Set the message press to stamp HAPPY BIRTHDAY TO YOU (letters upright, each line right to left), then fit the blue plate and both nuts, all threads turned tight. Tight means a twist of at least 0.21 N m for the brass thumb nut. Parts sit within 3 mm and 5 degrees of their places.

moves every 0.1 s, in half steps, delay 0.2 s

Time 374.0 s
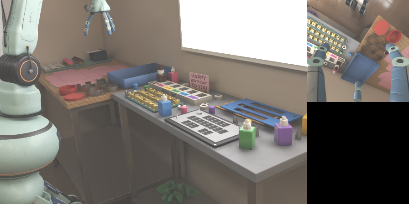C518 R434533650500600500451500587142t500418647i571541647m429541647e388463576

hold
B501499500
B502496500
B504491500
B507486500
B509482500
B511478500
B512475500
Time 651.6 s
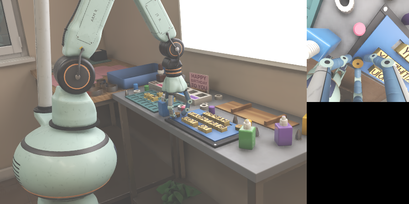C518 R510606543500600500573500431035t500474647i522513646m478513647e467468528

R500500500500390500500
R500500500500392500500
R500500500500390500500
R500500500500390500500
R500500500498392500500
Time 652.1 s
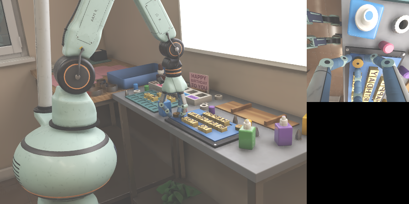C518 R509606543500600500596499527035t500474647i522513646m478513647e467468528

R500500500498392500500
R500500500500390500500
R500500500500392500500
R500500500500392500500
R500500500500392500500
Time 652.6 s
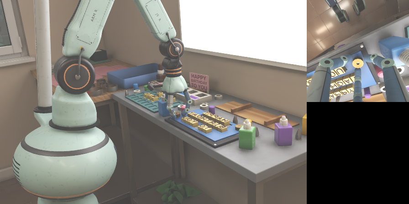C518 R509606543500600500527500596035t500474647i522513646m478513647e467468528

R500500500500390500500
R500500500500390500500
R500500500500390500500t500501500m501500500
R500500500500390500500t500504499i495497499m506497498
R500500500500392500500t500505500i497498500m504498500
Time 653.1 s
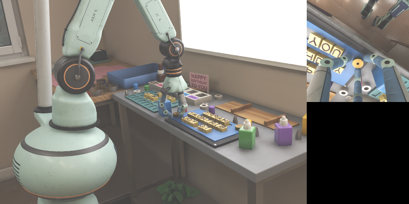C518 R509606543500600500431500572035t500474647i522513646m478513647e468468528

R500500500500390500500t500504500i497498500m504498500
R500500500500398500500t500504501i497498501m503498501
R500500500500436500500t500503500
R500500500500478500500t500503499i497498499m505498498
Rt500507496i492495495m510496494
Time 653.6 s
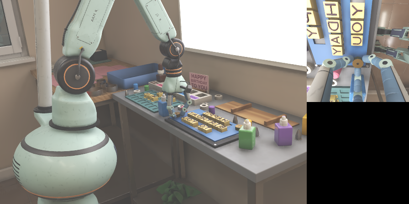C518 R510606543500600500400500493025t500480647i518511647m482510647e468468528

Rt500510495i487492493m515493492
Ri488493493m514494493
hold
R500498500500524500500
R500498500500568500500t500506497i493496496m509497496
R500498500500598500500i492496496m510496496
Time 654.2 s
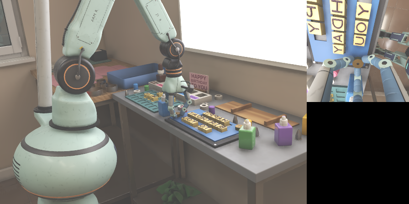C518 R510606543500600500400500494023t500481646i517510646m483509646e468468528

R500498500500608500500m508494496
R500498500500608500500t500507497i489496495m509493495
R500498500500610500500t500508496i488496494m510492494
R500498500498610500500t500509496i487495494m511492494
R500498500498610500500
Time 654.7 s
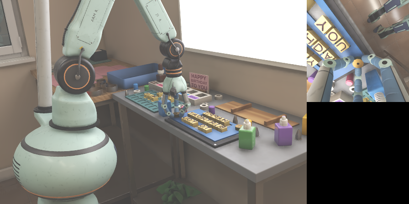C518 R510606543500600500435500576023t500481646i518509646m484511646e468468528

R500498500500610500500i487496494
R500498500500608500500m511491494
R500498500500610500500
R500498500500610500500
R500498500500610500500
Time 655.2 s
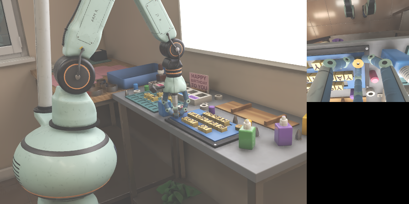C518 R510606543500600500531500595022t500481646i518509646m484510646e468468528

R500498500500608500500
R500498500500610500500
R500498500500610500500
R500498500500610500500
R500498500500610500500
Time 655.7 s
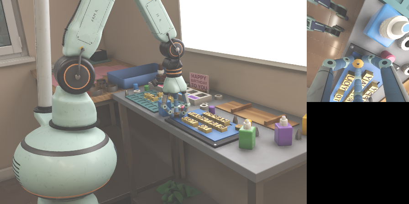C518 R509606543500600500597500522022t500481646i518509645m484510646e468468528

R500498500500610500500
R500498500500608500500
R500498500500610498500
R500498500500610498500
R500496500500608500500
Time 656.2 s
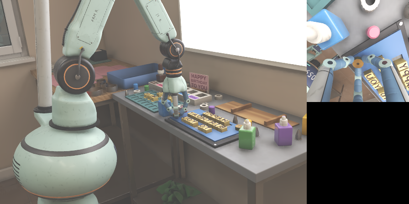C518 R509606543500600500569500428022t500481646i517509645m484510646e468468528

R500498500500610500500
R500498500500610500500i487497494m511491494
R500496500500610500500
R500498500500610500500t500504498i493498497m506495497
R500498500500608500500t500501500i500499500m501500500
